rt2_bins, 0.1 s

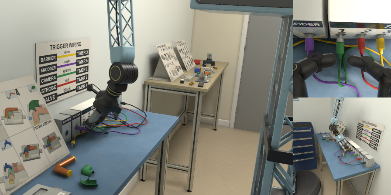R 602 -197 898, 48 -14 -86, -10 -99 11, 19, tips 0 -23 158, 30 121 160, 0 19 160, -30 126 156. Camera 48 921 1350, 28 -93 -25, -95 -30 6

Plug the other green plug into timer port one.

0 128 128 128 128 128 128 224 128 129 128 128 128 128 128 128 128 128 127 129
